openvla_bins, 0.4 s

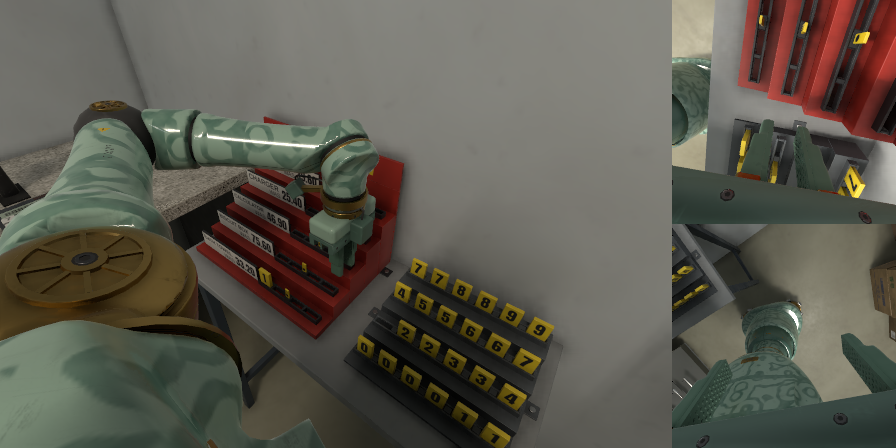R 286 147 16, 0 78 62, 56 51 -65, 110. L 12 69 571, 0 78 62, 63 -49 61, 22. Base. Head 56 38. Camera 552, 0 -78 -62

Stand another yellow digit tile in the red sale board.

128 128 128 128 128 128 255 196 136 102 128 127 129 51 128 128 128 128 128
